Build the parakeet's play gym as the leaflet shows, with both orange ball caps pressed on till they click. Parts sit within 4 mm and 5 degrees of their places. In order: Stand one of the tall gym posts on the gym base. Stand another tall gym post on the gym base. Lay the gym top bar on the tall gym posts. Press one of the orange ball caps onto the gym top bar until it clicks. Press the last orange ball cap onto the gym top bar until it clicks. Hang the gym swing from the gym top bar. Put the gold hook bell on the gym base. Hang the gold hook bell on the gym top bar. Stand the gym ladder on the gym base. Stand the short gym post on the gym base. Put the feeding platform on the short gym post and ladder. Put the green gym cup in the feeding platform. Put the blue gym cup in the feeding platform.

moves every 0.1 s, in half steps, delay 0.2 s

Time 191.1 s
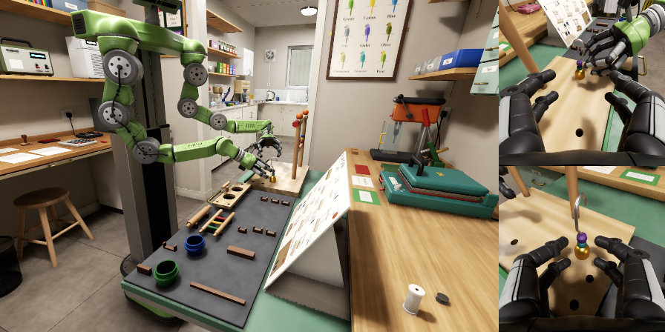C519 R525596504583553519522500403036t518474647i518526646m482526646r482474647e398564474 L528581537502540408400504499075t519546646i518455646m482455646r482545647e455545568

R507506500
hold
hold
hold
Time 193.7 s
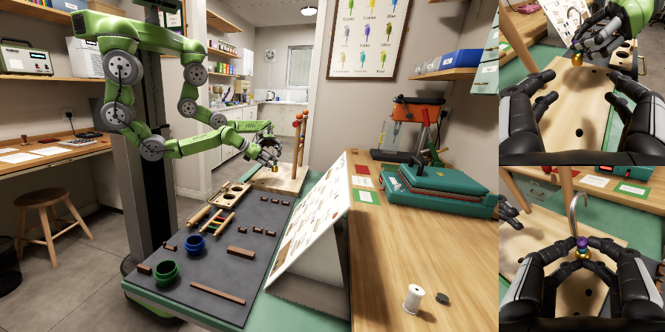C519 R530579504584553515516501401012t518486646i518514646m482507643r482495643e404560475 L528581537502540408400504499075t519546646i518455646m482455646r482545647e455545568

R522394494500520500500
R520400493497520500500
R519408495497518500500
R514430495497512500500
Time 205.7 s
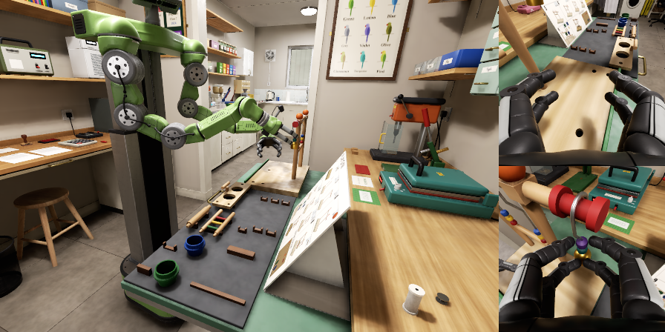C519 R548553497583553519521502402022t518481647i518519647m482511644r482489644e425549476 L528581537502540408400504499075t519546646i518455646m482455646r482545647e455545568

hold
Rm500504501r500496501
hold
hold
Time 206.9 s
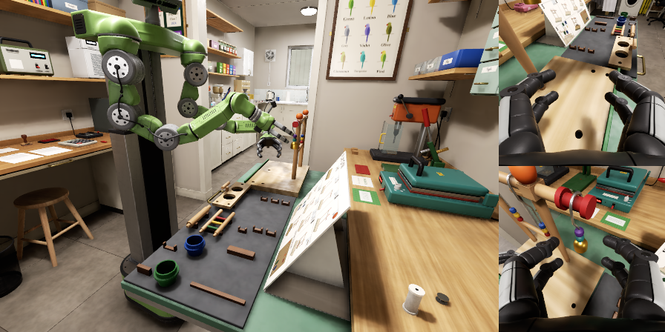C519 R534548489582554521523503403065t518459646i518540647m482540647r482460647e416551473 L528582532499545411400504503075t519546646i518455646m482455646r482545647e455546567

R434516402504492508500i500501500 L472504398534514498500
R436516400504492508500 L463502394537514498500
R434518402502494507500 L456498393538512496500
R434518402502496507500 L449494395538512496500
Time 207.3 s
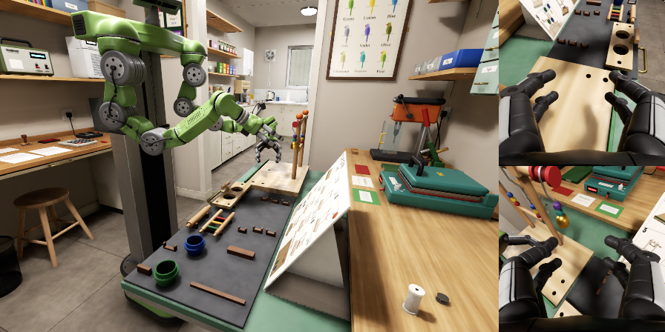C519 R522551472578556527527507404066t518459646i518541647m482541647r482459647e407553467 L523584514492563423401503513075t519546646i518455646m482455646r482545647e451546560

R434518402502498507500 L441492397538510496500
R434518402 L438494397536510495500
R434518402501500506500 L434496399536510495500
R433518400501502506500 L431496402536510495500
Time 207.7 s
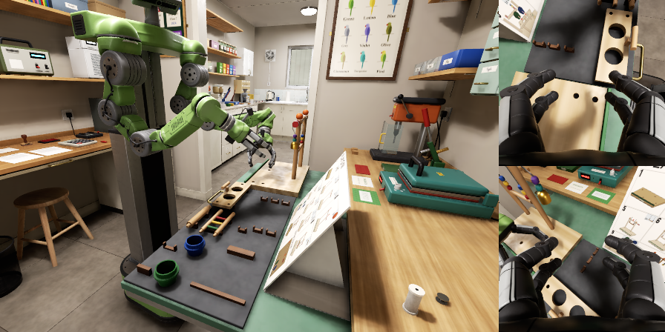C519 R507555449575559529529510405066t518459646i518541647m482541647r482459647e400554463 L510584490489584446402501522075t519546646i518455646m482455646r482545647e446544553

R433520403499504504500 L429498405538510494500
R432520405499506502500 L426504406536512492500
R429520405499508502500 L424508409536512492500
R428520407499510502500 L423514413536512490500
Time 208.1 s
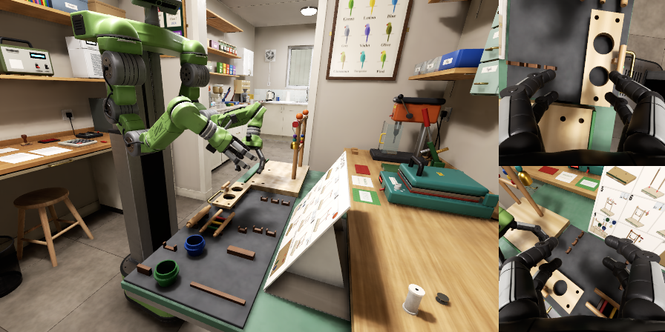C519 R495559432575560527526511404066t518459646i518541647m482541647r482459647e396553461 L497584474490594469404499528075t519546646i518455646m482455646r482545647e447540544

R427520408496512502500 L427520418533514487500
R425520410496514502500 L432524428530514488500
R424520412496516499500 L447522447521510489500
R423520413494518498500 L466516466513506493500
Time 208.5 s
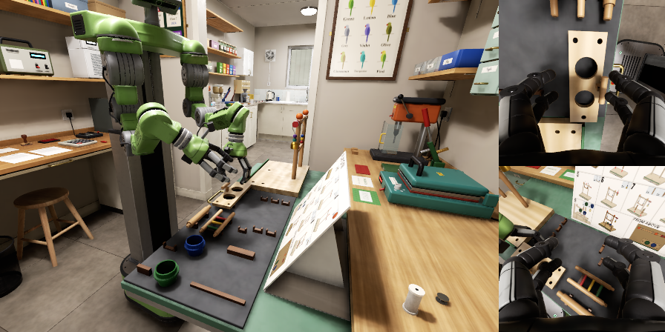C519 R480563413577561520519510402066t518459646i518541647m482541647r482459647e393553460 L482589457496600494407499537075t519546646i518455646m482455646r482545647e447535528

R421520416492522497500 L483508487505504496500
R421520419492524497500
R422520425492524497500
R427518431491524495500
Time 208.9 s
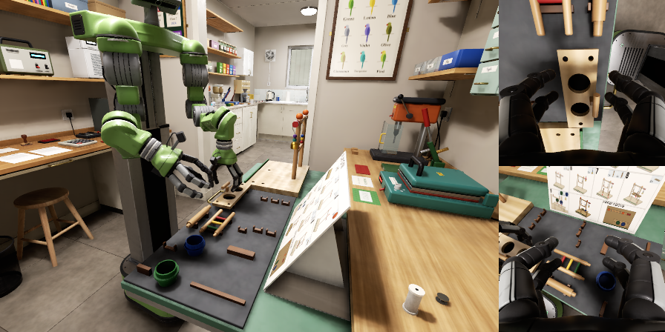C519 R464567394580559507505506400066t518459646i518541647m482541647r482459647e390554459 L477591452500600501408500540075t519546646i518455646m482455646r482545647e446534522

R442516448492522497500
R461510465494516498500
R479504484
hold
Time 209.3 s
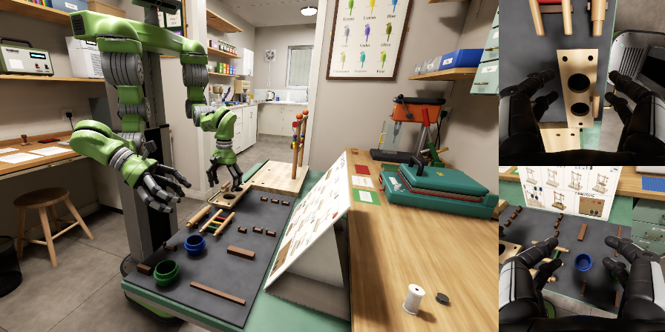C519 R452570383582557493491501400066t518459646i518541647m482541647r482459647e388556460 L478591452500600500408500540075t519546646i518455646m482455646r482545647e446534523

hold
hold
hold
hold
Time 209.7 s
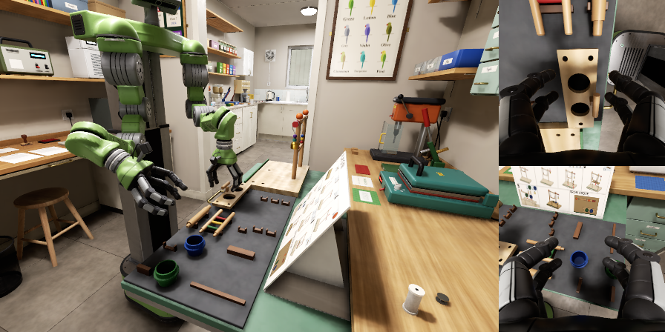C519 R452571382582557492490500401066t518459646i518541647m482541647r482459647e388556460 L478591453500600500408500540075t519546646i518455646m482455646r482545647e446534523

R499498504 L500500503
R501498506 L502500504
hold
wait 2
B501497500
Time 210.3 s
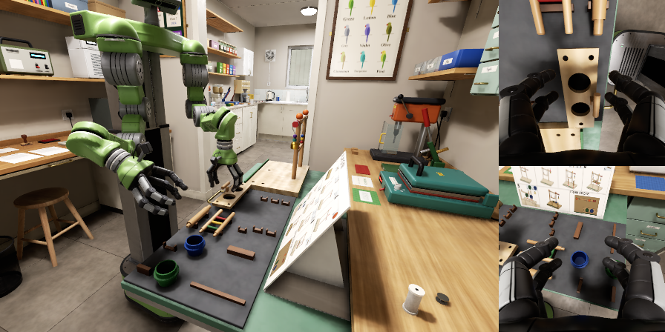C519 R452571382582557492490500401066t518459646i518541647m482541647r482459647e388556460 L478591453500600500408500540075t519546646i518455646m482455646r482545647e446535523

B503489501
B506477503
B510465505
B513454506
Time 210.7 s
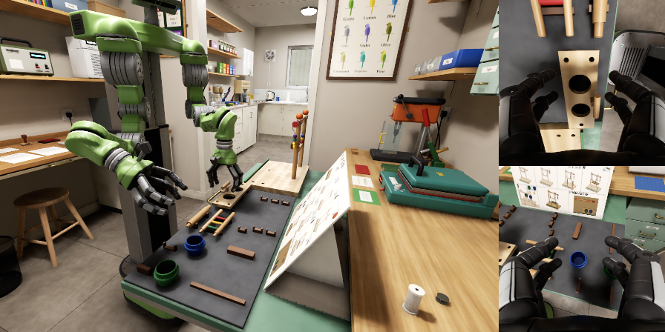C519 R452570378582557492490500400066t518459646i518541647m482541647r482459647e387556456 L477591448499600499408500539075t519546646i518455646m482455646r482545647e445535518

B515447506
B516444507
B516445507
B515448507
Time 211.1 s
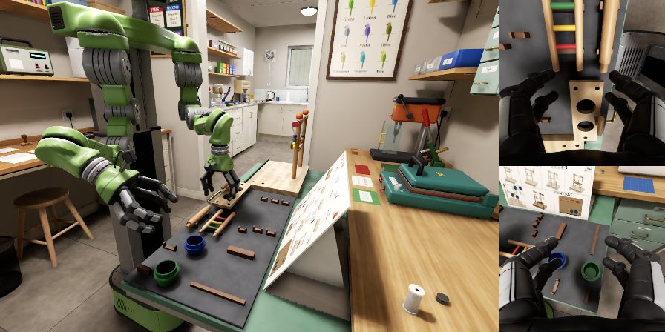C519 R450571358582557494492501400066t518459646i518541647m482541647r482459647e384556435 L475592429500600500407500538075t519546646i518455646m482455646r482545647e442535498

B513454506
B511462505
B507473503
B504485502
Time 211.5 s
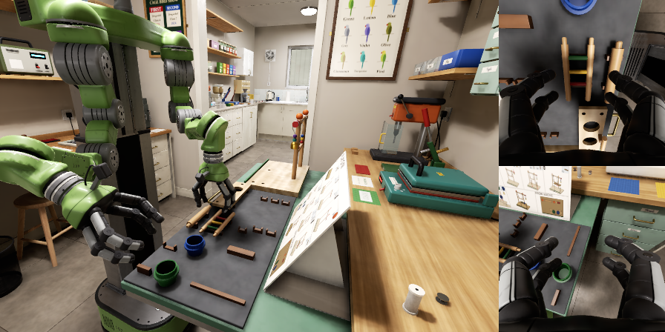C519 R450571339582557495494501400066t518459646i518541647m482541647r482459647e382556415 L473592410500600500407500536075t519546646i518455646m482455646r482545647e438535480

hold
L498496509
hold
hold
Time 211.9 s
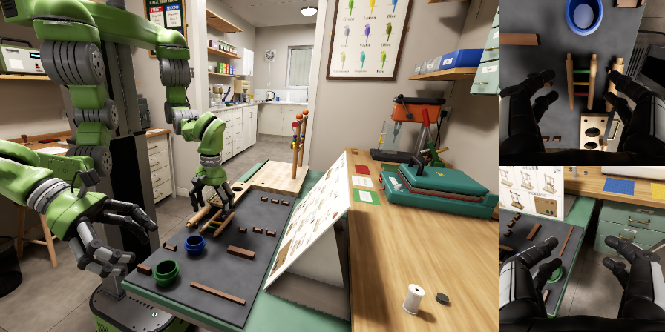C519 R450570336582557495494500400066t518459646i518541647m482541647r482459647e382556411 L473591407500600500407500536075t519546646i518455646m482455646r482545647e438535476

hold
hold
hold
hold
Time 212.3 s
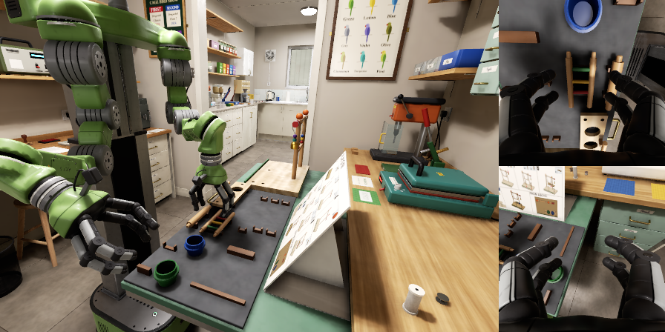C519 R450571335582557495494501400066t518459646i518541647m482541647r482459647e382556411 L473591407500600500407500536075t519546646i518455646m482455646r482545647e438534476

hold
hold
L499508502
L499518502
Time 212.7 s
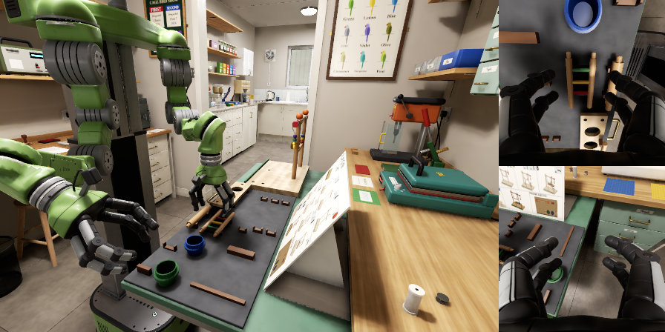C519 R450570336582557495494500400066t518459646i518541647m482541647r482459647e382556411 L473591407500600500407500536075t519546646i518455646m482455646r482545647e438535476

L500532503
L502542504
L502546504
L500542503498498499500
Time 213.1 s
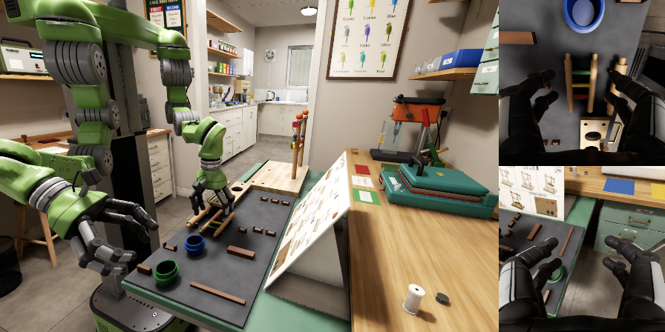C519 R450571336582557495494500400066t518459646i518541647m482541647r482459647e382556411 L473598407499600500407499536075t519546646i518455646m482455646r482545647e438537476

L499536502
L499530502
L499522502
L500514503
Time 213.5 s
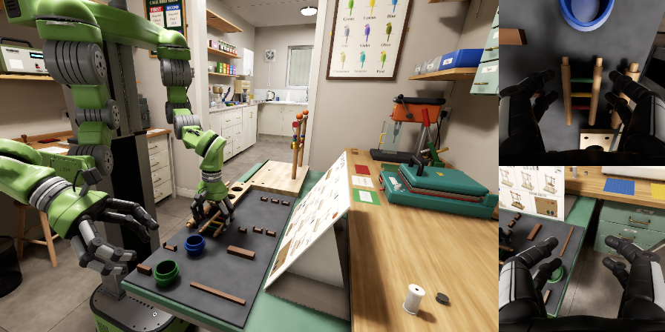C519 R450571336582557495494500400066t518459646i518541647m482541647r482459647e382556411 L473606407500600500406500535075t519546646i518455646m482455646r482545647e438540476

hold
L499500502
hold
hold
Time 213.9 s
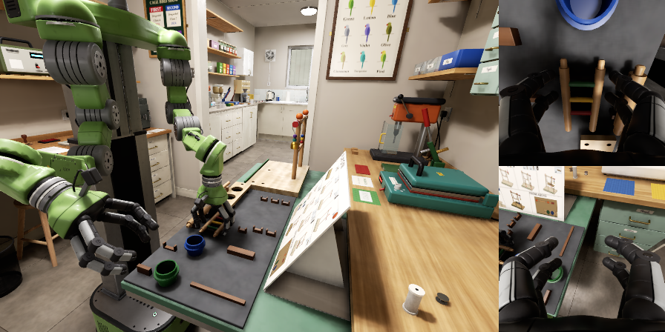C519 R450571336582557495494500400066t518459646i518541647m482541647r482459647e382556411 L473608407500600500406500535075t519546646i518455646m482455646r482545647e438541476

Lt500497500i500503500m500503500r500497500
Lt500491500i500509500m500509500r500492500
Lt500498500i500502500m500502500r500498500
Lt500495500i500508500m500508500r500493500
Li500502500m500502500r500498500
Lt500495500i500505500m500505500r500495500
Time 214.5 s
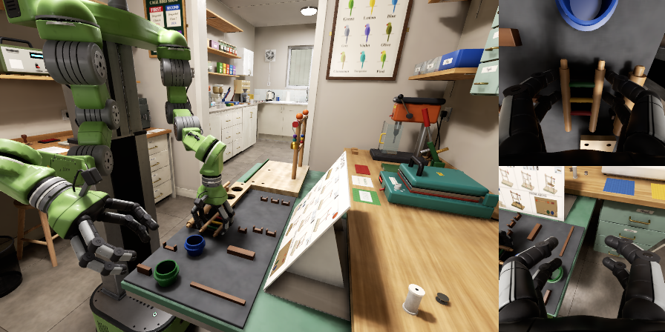C519 R450571336582557495494500400066t518459646i518541647m482541647r482459647e382556411 L473608407500600500406500535065t519541646i518460646m482460646r482541647e438541476

Lt500498500
Lt500494500i500510499m500510499r500490499
Lt500489498i500517497m500517497r500483497
Lt500488498i500518497m500519497r500482497
Lm500518497
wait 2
L499492502
L500484503
L500466503
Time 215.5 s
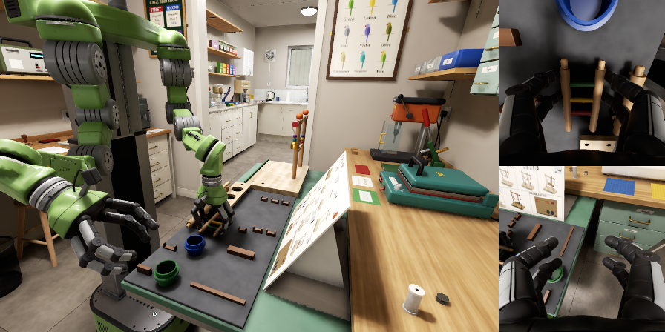C519 R450571336582557495494500400066t518459646i518541647m482541647r482459647e382556411 L473608407500600500406500535059t519538646i518463646m482463646r482538647e438541476

L499452504497500500500
L500446510489500504500
L502450517480500507500
L504456521471500511500
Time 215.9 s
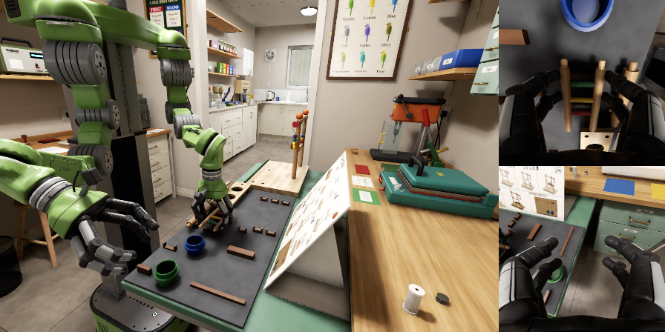C519 R450571336582557495494501400066t518459646i518541647m482541647r482459647e382556411 L473599408499600496406500535059t519538646i518463646m482463646r482538647e437538478

L506462522467500513500
L507468523465500513500
L506470522463502515500
L506472522462502516500
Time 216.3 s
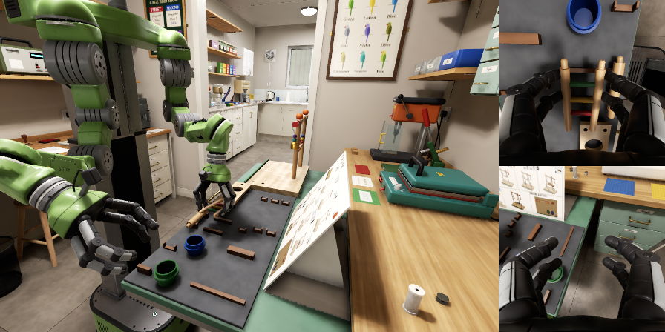C519 R450570336582557495494500400066t518459646i518541647m482541647r482459647e382556411 L474591411492597477406501535059t519538646i518463646m482463646r482538647e435540490

Re500498500 L507472523462502516500e487520543
L507474523463502515500
L509476522463502515500
L507476520462504516500
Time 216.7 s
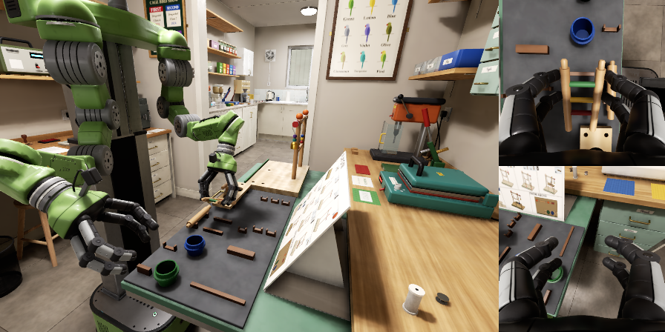C519 R450571336582557495494500400066t518459646i518541647m482541647r482459647e382556411 L475585414482586452407500536059t519538646i518463646m482463646r482538647e432543499

L507480520464504518500
L507482520464504518500
L509484522464504518500
L509486522462506516500
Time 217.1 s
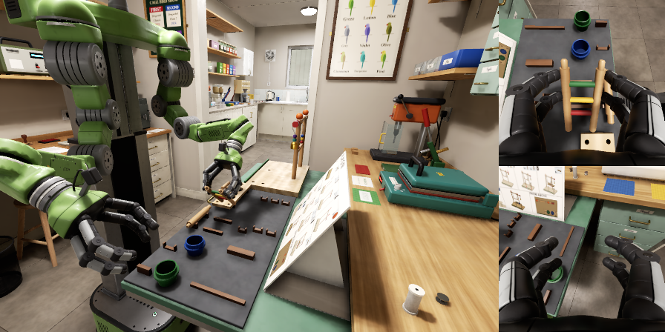C519 R450570336582557495494500400066t518459646i518541647m482541647r482459647e382556411 L477580418470565430408499539059t519538646i518463646m482463646r482538647e431545504

L509488522463506515500
L506492522465506516500
L506496522464508518500
L506498522464508518500
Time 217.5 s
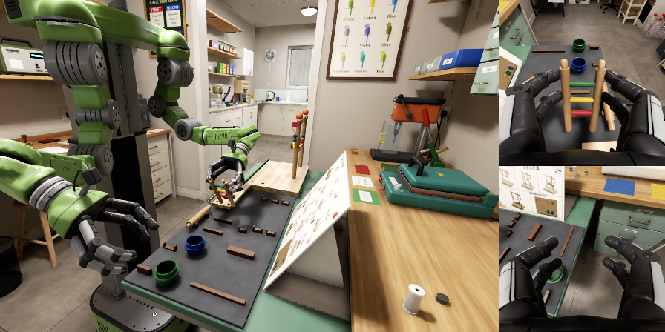C519 R450570336582557495494500400066t518459646i518541647m482541647r482459647e382556411 L478577422462544419409499542059t519538646i518463646m482463646r482538647e433548505

L506500522464508518500
L505502524467508517500
L504504521471508515500
L502504517477506510500
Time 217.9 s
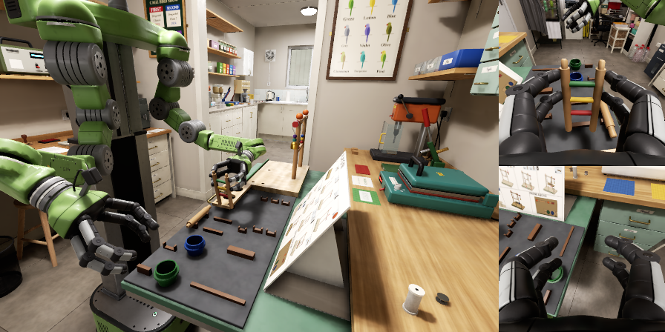C519 R450571336582557495494500400066t518459646i518541647m482541647r482459647e382556411 L479576426453517413412499547059t519538646i518463646m482463646r482538647e438550505

L501502511482504507500
L500500507
hold
hold
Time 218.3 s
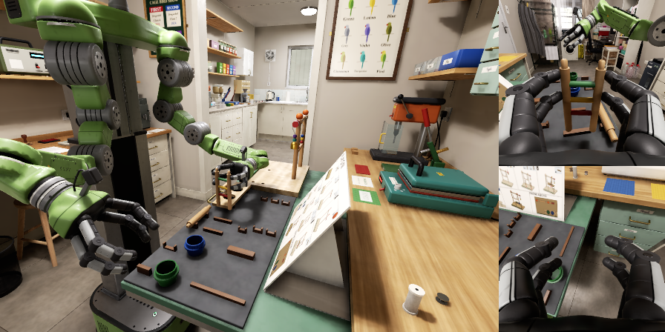C519 R450571336582557495494500400066t518459646i518541647m482541647r482459647e382556411 L480576429449500414414500551059t519538646i518463646m482463646r482538647e442551504

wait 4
L497500500
hold
hold
L499498502
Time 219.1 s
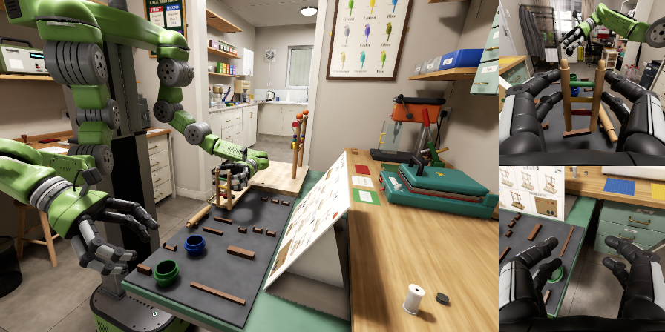C519 R450570336582557495494500400066t518459646i518541647m482541647r482459647e382556411 L480576429449500414414500551059t519538646i518463646m482463646r482538647e442551504

hold
B500503501
B501511505
B503524510
B504538515
B505549519
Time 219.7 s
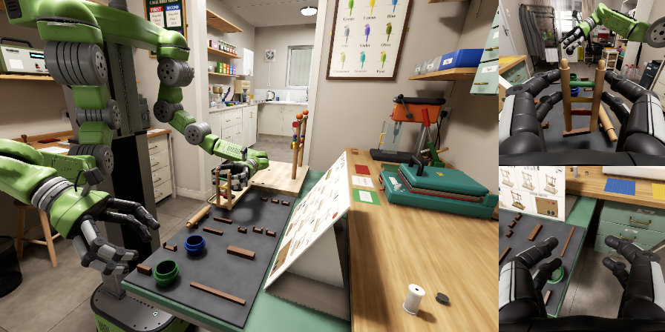C519 R452571338582557496495501400066t518459646i518541647m482541647r482459647e385556415 L481576431450501413413500550059t519538646i518463646m482463646r482538647e444551509

B506557522
B506562525
L496498499500502500500 B506565526
B506563526
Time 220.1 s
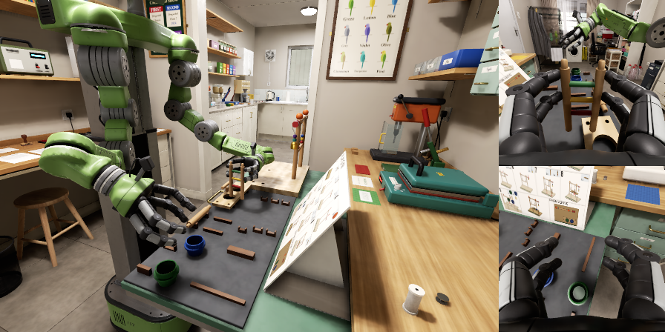C519 R470570362582557501501500400066t518459646i518541647m482541647r482459647e400556435 L494576457455500411411500545059t519538646i518463646m482463646r482538647e453551533

B506560524
B505554522
B504546518
B503534514
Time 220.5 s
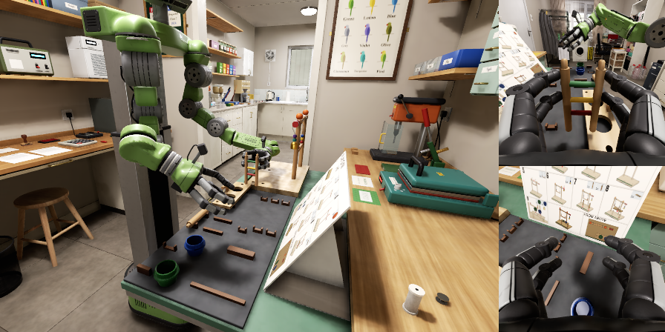C519 R490570391582557506508500400066t518459646i518541647m482541647r482459647e414556459 L507576487461500408408500539059t519538646i518463646m482463646r482538647e461551560

L496498495 B502522509
hold
hold
hold
